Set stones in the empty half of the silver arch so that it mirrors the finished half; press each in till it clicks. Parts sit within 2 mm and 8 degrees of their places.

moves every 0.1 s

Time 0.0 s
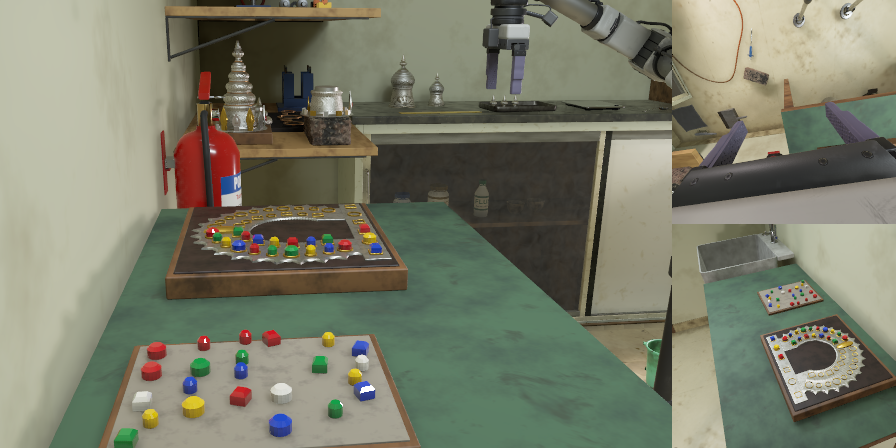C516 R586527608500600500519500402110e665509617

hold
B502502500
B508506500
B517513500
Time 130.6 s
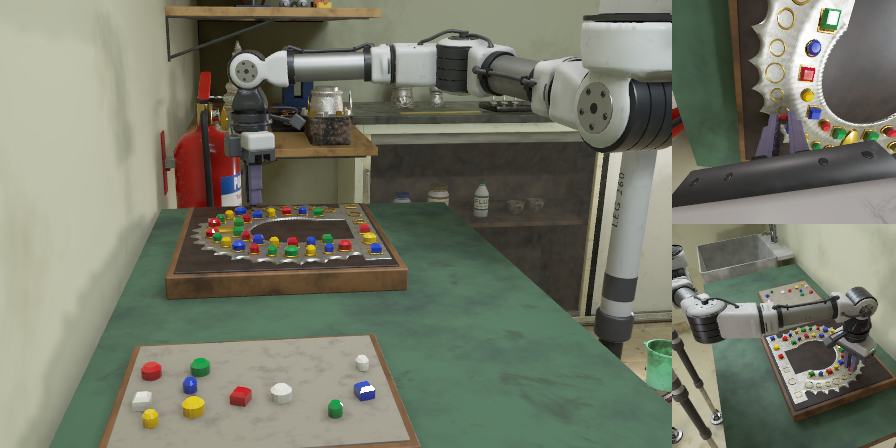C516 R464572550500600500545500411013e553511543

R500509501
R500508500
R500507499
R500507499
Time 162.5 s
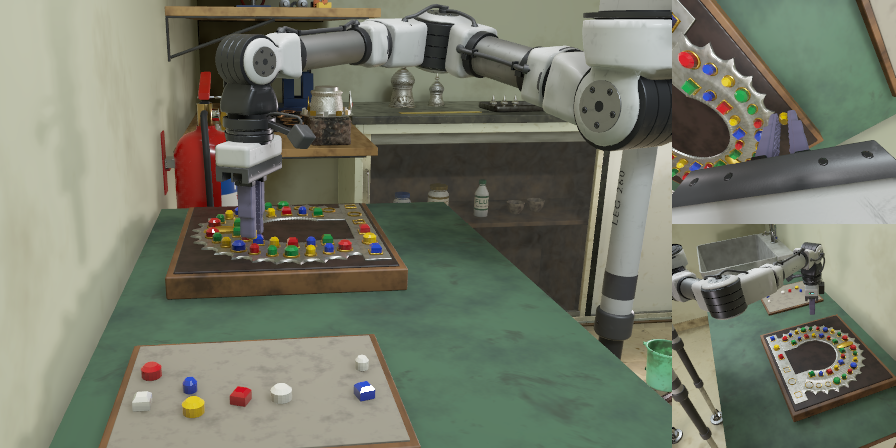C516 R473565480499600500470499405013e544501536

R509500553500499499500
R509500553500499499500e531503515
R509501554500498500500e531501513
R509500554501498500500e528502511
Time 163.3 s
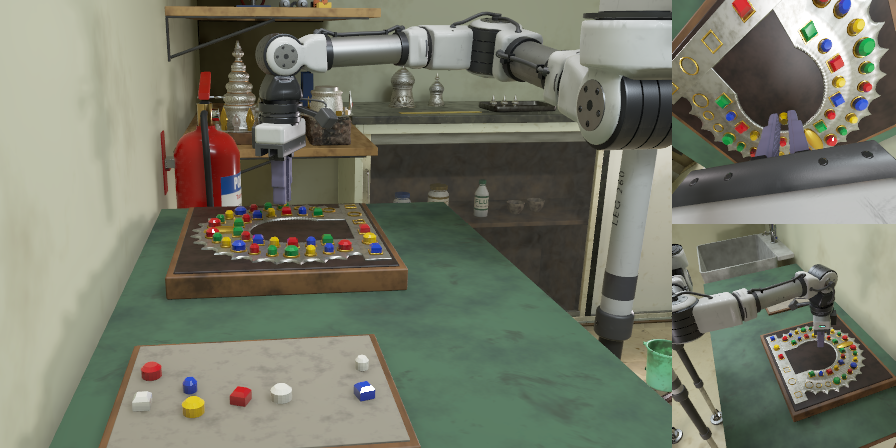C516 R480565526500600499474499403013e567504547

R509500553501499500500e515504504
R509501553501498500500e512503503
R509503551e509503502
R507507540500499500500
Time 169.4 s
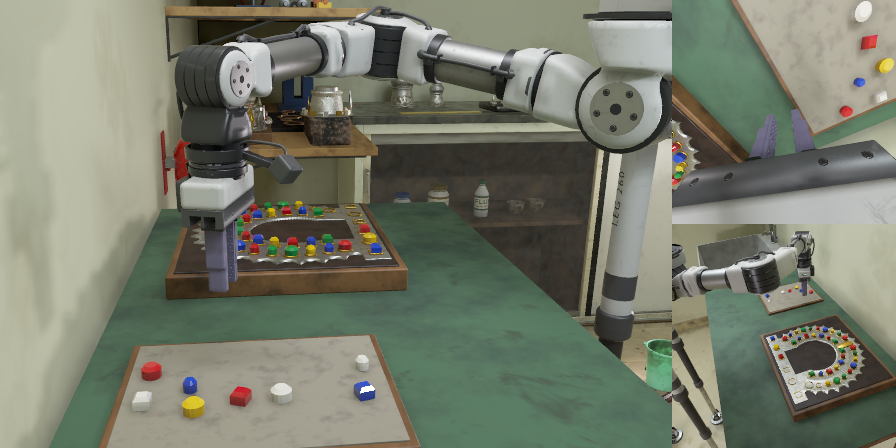C516 R470567433500600500484500401022e516502509

R492500445e475504459
R492503446e477505457
R492506450e480506457
R495512462500499500500e486506466
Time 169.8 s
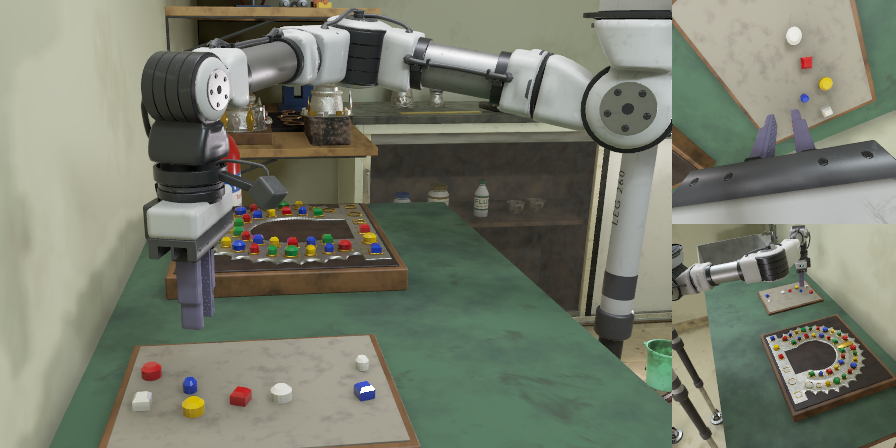C516 R467568410500600500485500401022e507504490

R497518476
R498516489
R499511497
R500505500
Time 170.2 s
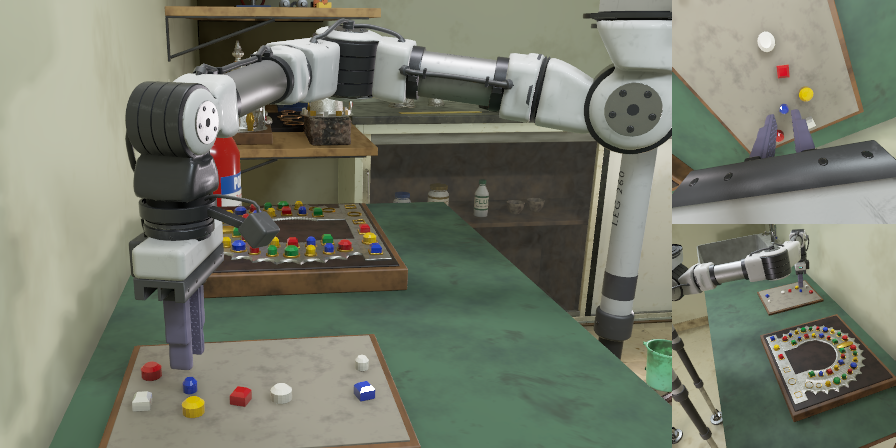C516 R466574403500600500486500401022e504507483

hold
hold
hold
hold
R500508500
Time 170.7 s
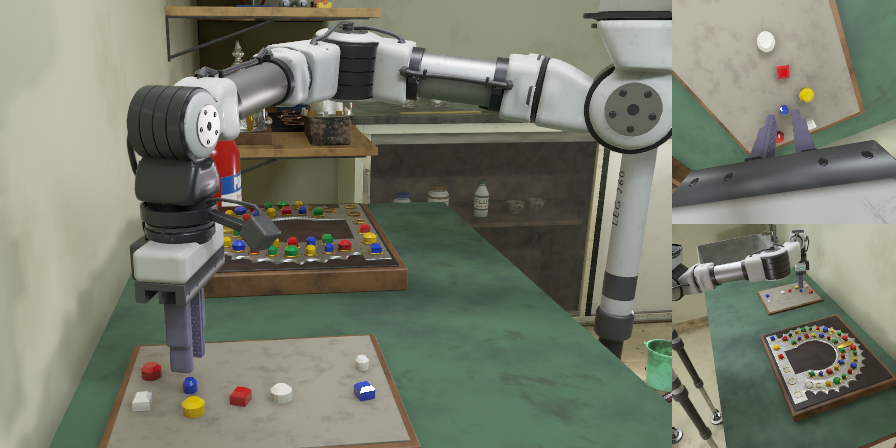C516 R466575403500600500486500401022e504508483

R501515500
R501516500
R500511500
R500507500
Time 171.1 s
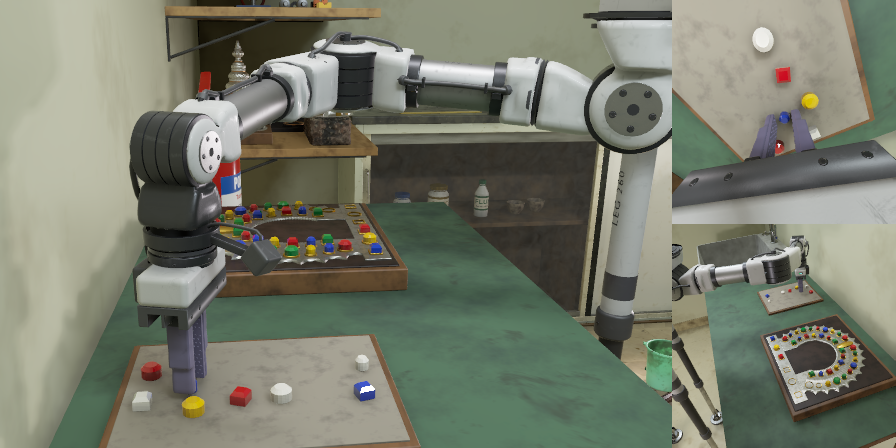C516 R467581403500600500486500401022e504511483

R500504500
hold
hold
R500500500500500500478
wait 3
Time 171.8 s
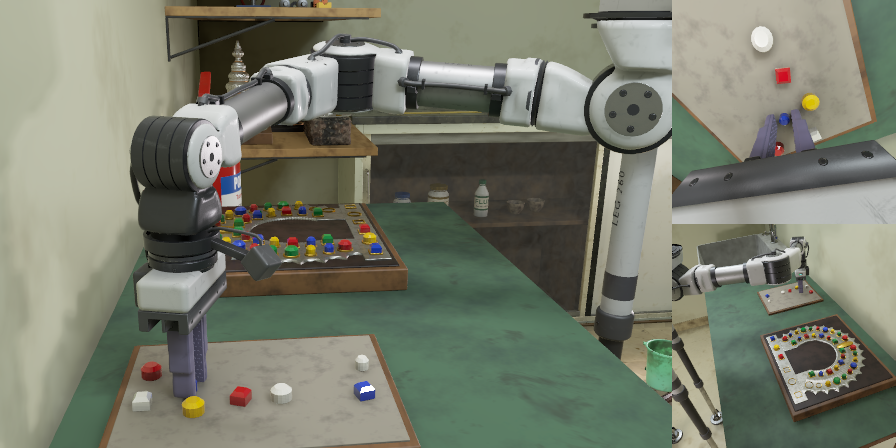C516 R467581403500600500486500401022e504512483

hold
hold
hold
hold
R500491500
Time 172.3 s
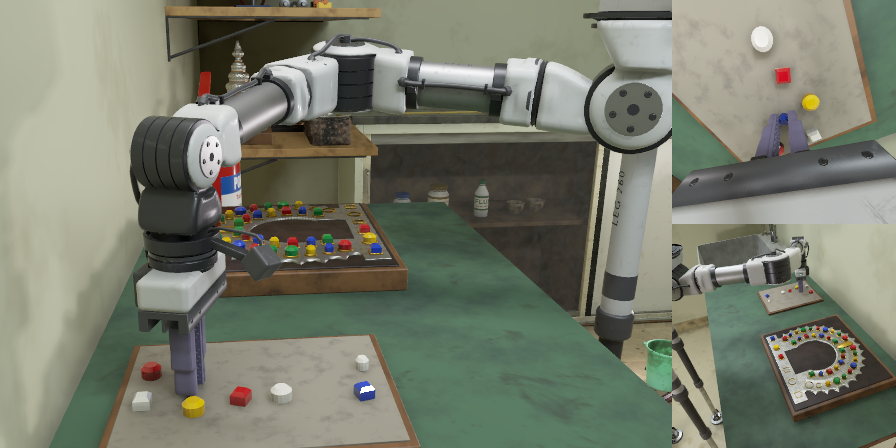C516 R467581403500600500486500401013e504512483

R500481501e502487502
R501470507e504482507
R503463516e508480516
R506469532500499500500e513483529
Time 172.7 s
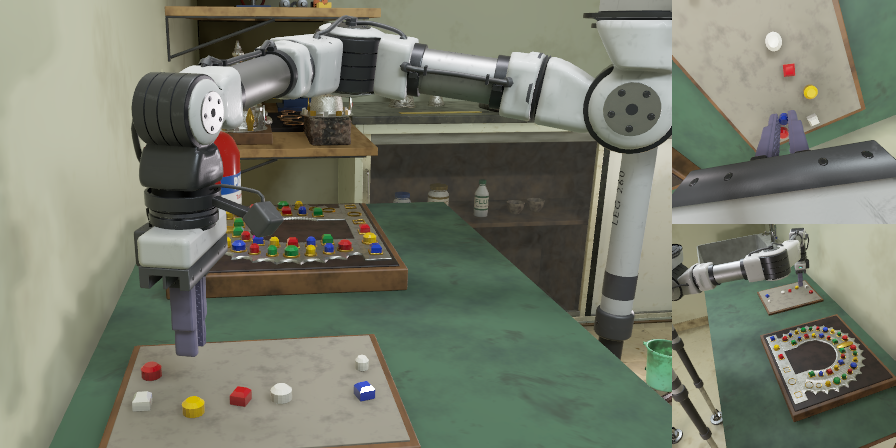C516 R467570406500600500486500401013e506505487

R508480545e519488541
R510491553e523494546
R511497555500499499500e527497547
R511500556e528499543
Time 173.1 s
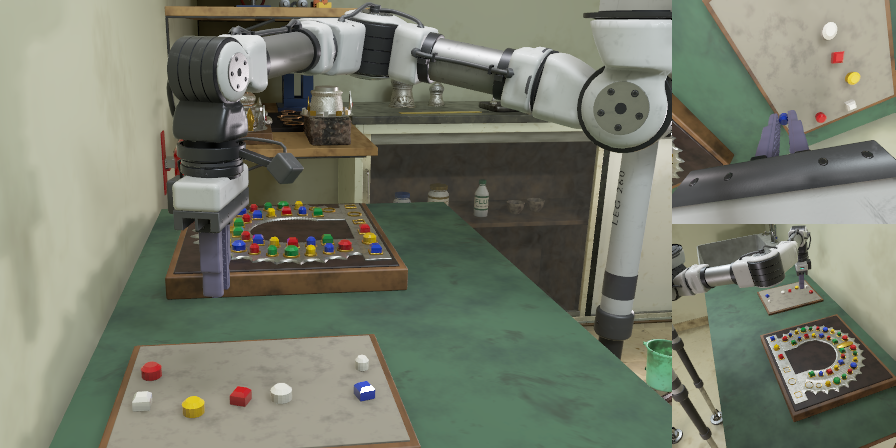C516 R471564428499600500487500401013e514502506

R510500556e531500542
R510500556500499500500e533500539
R510500555e535501537
R511500555e536502534
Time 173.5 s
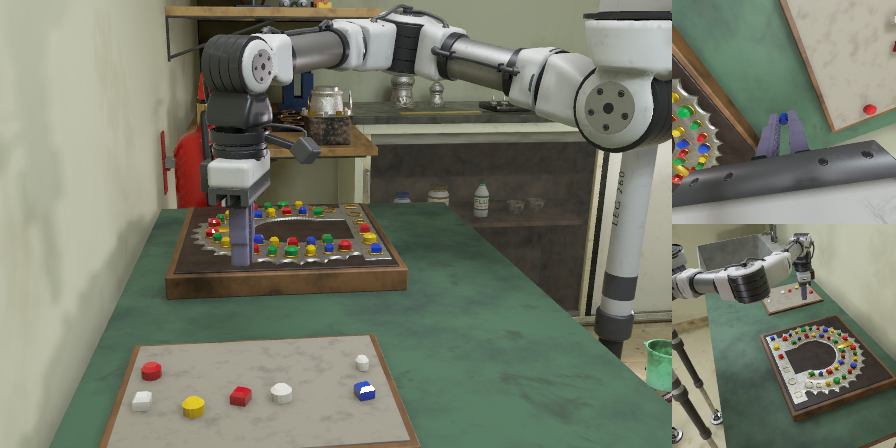C516 R474564452499600499489499401013e528502524

R511500556501499499500e537501531
R510500556e538500528
R510500555500499500500e539501525
R511500555500499500500e540502523
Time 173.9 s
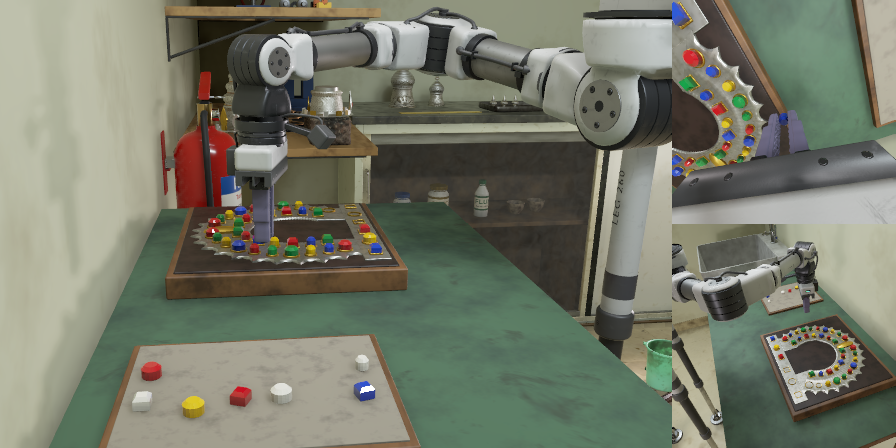C516 R478565476500600500490500401013e544502537

R511500556e537504519
R510500556e536502516
R510501556500499500500e536501514
R511501555
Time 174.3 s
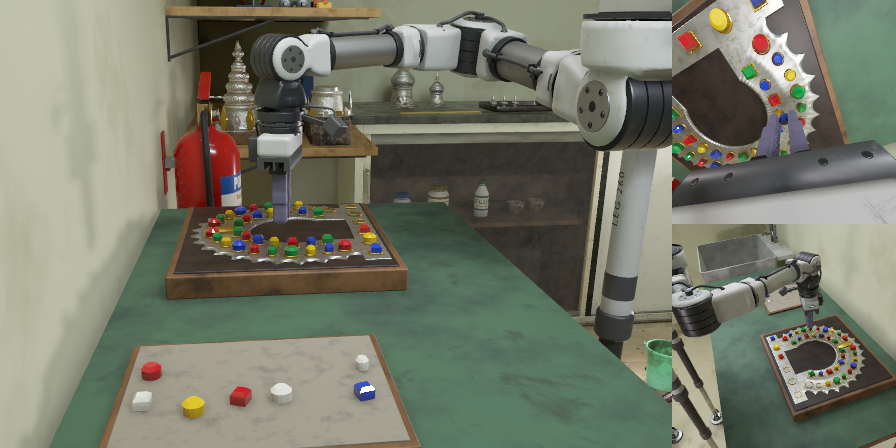C516 R482565500500600499491499400013e560504545

R511500555501499499500
R510500556501499499500
R510500556e527502506
R511500556500499500500e523500504
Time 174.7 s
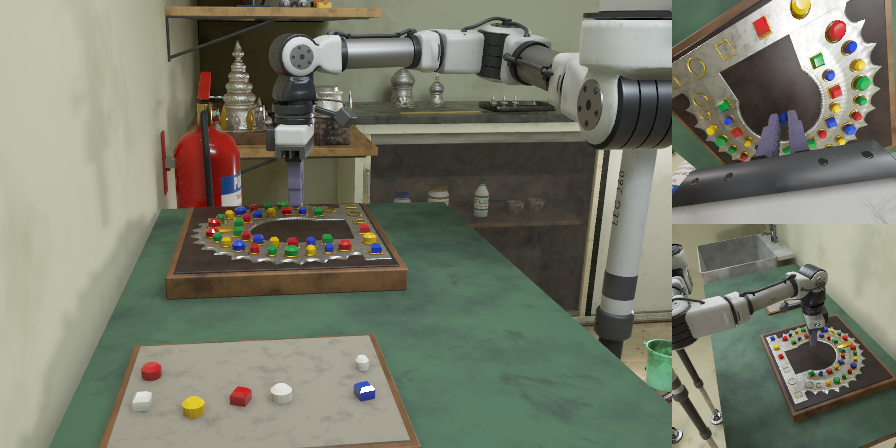C516 R486565524500600499492499400013e572506549

R511500555e519500503
R510501555501499500500
R510503553
R509507543
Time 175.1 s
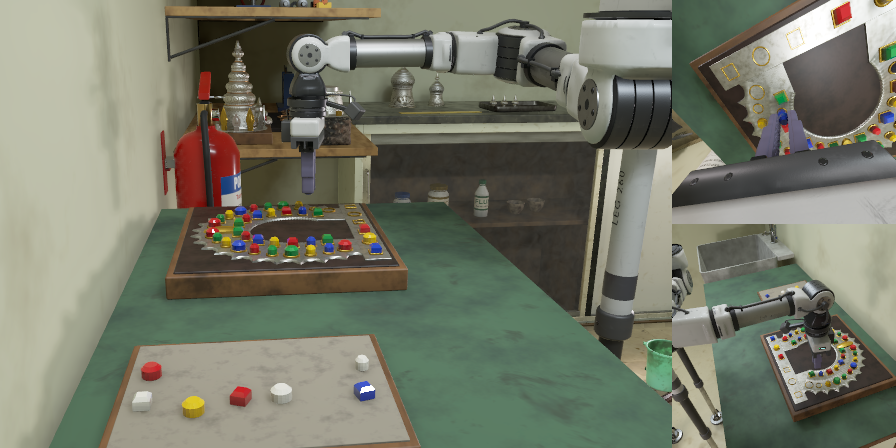C516 R490565547500600500494500400013e579507550

R506510531
R503511517e503502500
R501510505500500500500e501500500
R500505500e501501500
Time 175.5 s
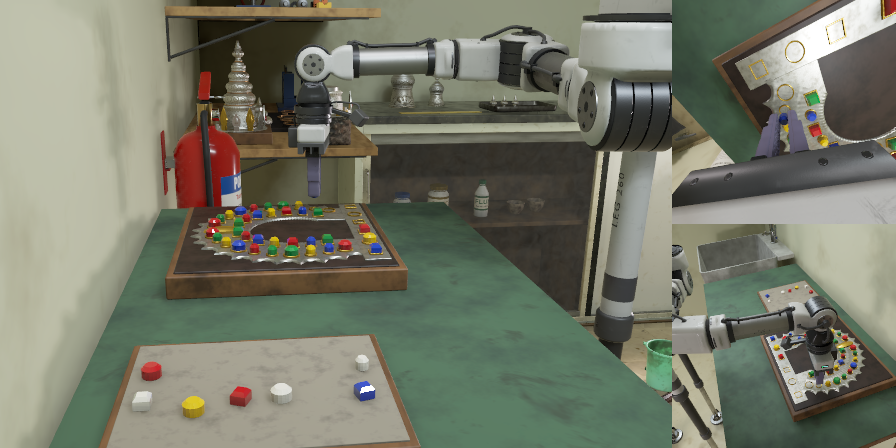C516 R491569556500600500494500400013e580509550

Re501501500
hold
hold
hold
R500505499
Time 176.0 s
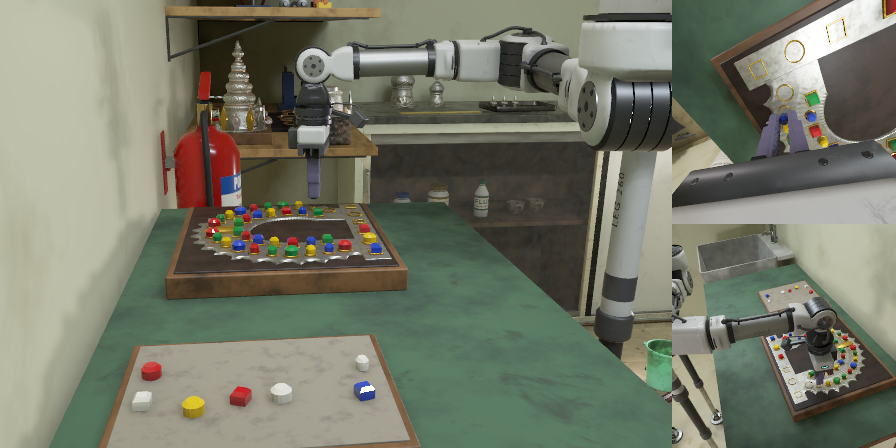C516 R491570556500600500494500400013e580509550

R500510499
R500511499
R500509500
R500508500
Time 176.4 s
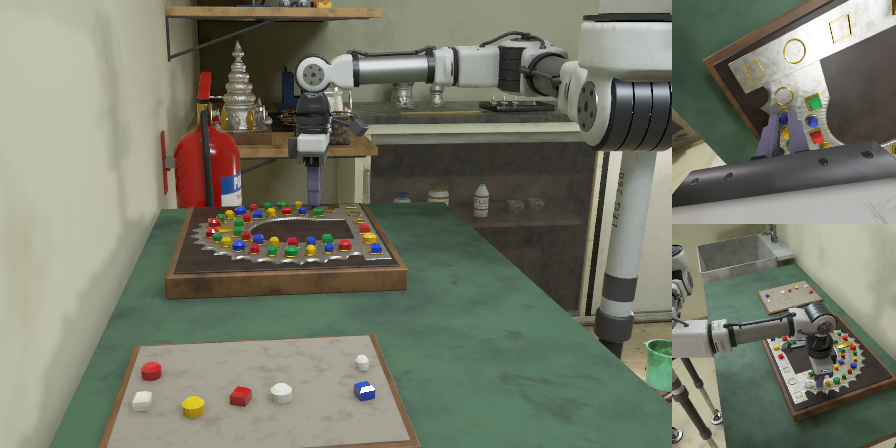C516 R491574556500600500494500400013e580512551

R500507500
R500506500
R500509500
R500510500
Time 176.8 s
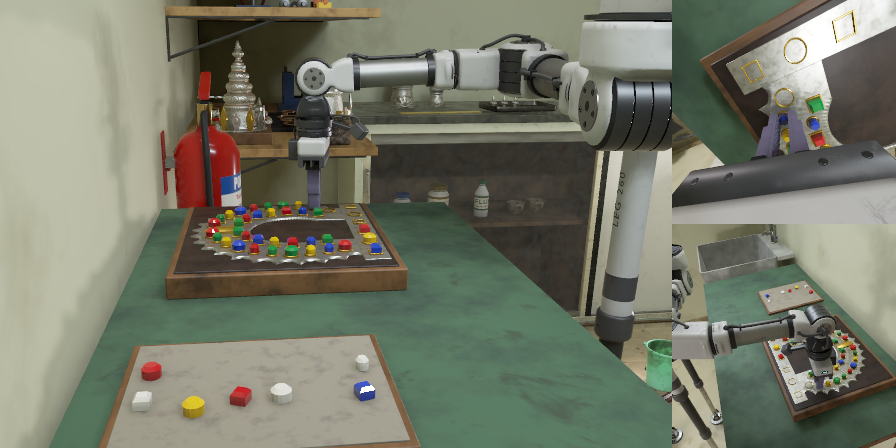C516 R491575556499600500494500400013e580513551

R500511500
hold
hold
R500506500
R500502500500500499510
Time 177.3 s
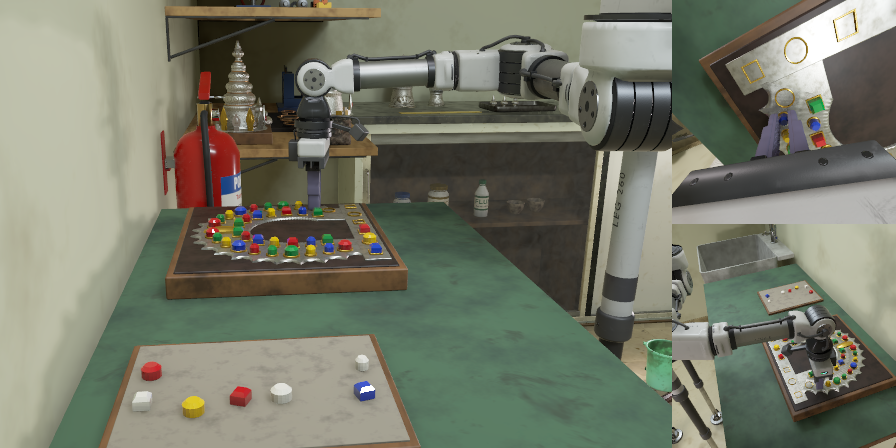C516 R491575556500600500494500400013e580513551

R500501500500500500509
hold
hold
hold
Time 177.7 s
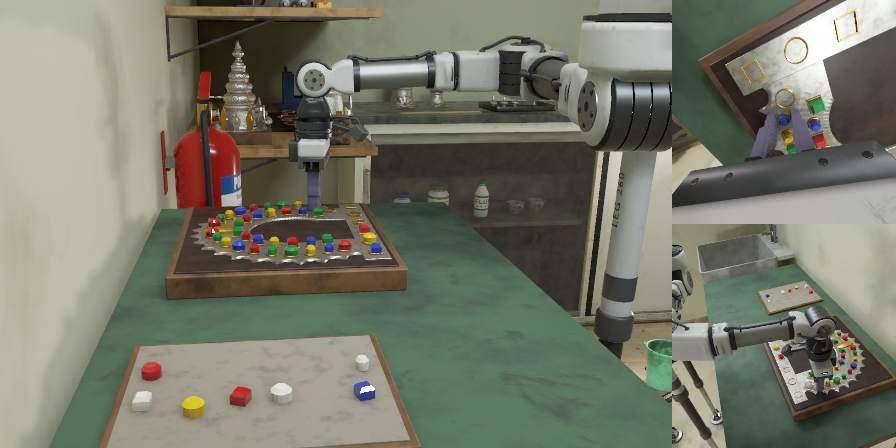C516 R491576556500600500494500400022e581513551

hold
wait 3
R500492500
R499484497500500500505
R496481485e496488499
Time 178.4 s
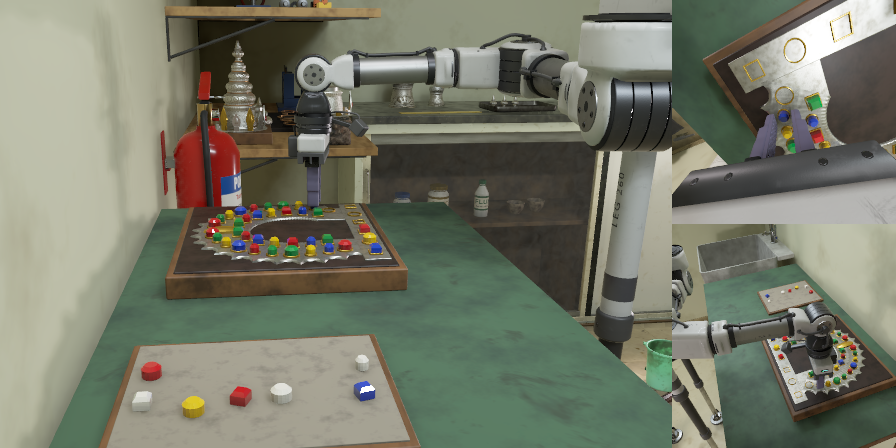C516 R491572555499600500494500400022e581512551

R492483471500499499500e492485498
R488489458
R486495451500499500500
R485498448e481497497
